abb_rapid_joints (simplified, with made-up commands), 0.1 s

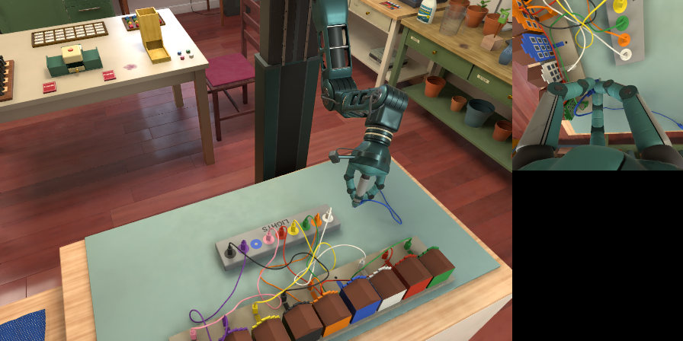R joints 9 29 97 -29 -82 -153, 578 -152 1028, 11 -17 -98, -71 68 -20, 3, tips 0 -13 152, 2 1 150, -12 7 152. Torso joints 765. Base. Camera 1037 -615 1708, -66 28 -70, 39 92 0
MoveAbsJ [8.7,28.6,97.1,-29.1,-81.9,-153.2], v10, fine, tool0;
g_MoveTo 3.1;
Set_thumb [0.0,-13.4,152.0];
Set_index [2.0,1.1,149.6];
Set_middle [-12.0,6.9,152.1];
Set_torso [764.5];
Set_base [0.0,0.0,0.0];

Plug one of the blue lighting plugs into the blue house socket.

MoveAbsJ [14.5,31.7,89.1,-25.6,-72.1,-146.0], v400, fine, tool0;
g_MoveTo 0.0;
Set_thumb [0.0,-4.8,148.0];
Set_index [-1.4,-1.3,147.3];
Set_middle [-2.5,0.4,146.6];
